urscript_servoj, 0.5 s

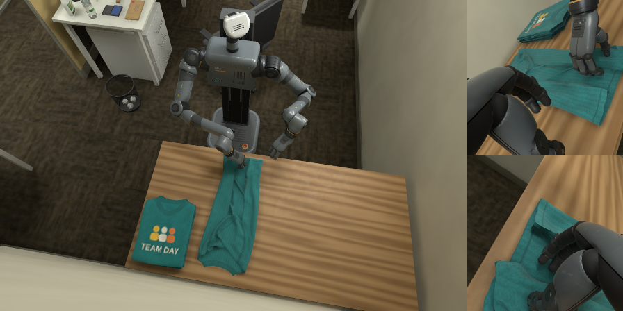R joints 52 21 -58 92 60 -71 -11, 516 101 35, -3 -16 -99, 16 97 -16, 39, tips 17 19 124, 26 75 125, 6 75 125, -15 75 121. L joints -4 51 15 132 70 -80 -8, 475 316 169, 5 -5 -100, -81 58 -7, 52, tips 17 -13 124, 27 -80 125, 6 -81 124, -16 -81 121. Torso joints 581. Base. Camera 1164 199 1557, -41 -7 -91, -17 99 0
servoj([0.9016, 0.3581, -1.0093, 1.6042, 1.0536, -1.2390, -0.1958]) # right
rq_move(150) # right
set_thumb([0.017, 0.019, 0.124]) # right
set_index([0.026, 0.075, 0.125]) # right
set_middle([0.006, 0.075, 0.125]) # right
set_ring([-0.015, 0.075, 0.121]) # right
servoj([-0.0785, 0.8925, 0.2672, 2.2985, 1.2295, -1.4027, -0.1395]) # left
rq_move(118) # left
set_thumb([0.017, -0.013, 0.124]) # left
set_index([0.027, -0.080, 0.125]) # left
set_middle([0.006, -0.081, 0.124]) # left
set_ring([-0.016, -0.081, 0.121]) # left
set_torso([0.581])
set_base([0.000, 0.000, 0.0000])

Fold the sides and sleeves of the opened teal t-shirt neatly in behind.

servoj([0.8939, 0.3590, -1.0089, 1.5886, 1.0670, -1.2168, -0.2420]) # right
rq_move(151) # right
set_thumb([0.017, 0.019, 0.123]) # right
set_index([0.026, 0.074, 0.125]) # right
rq_move(117) # left
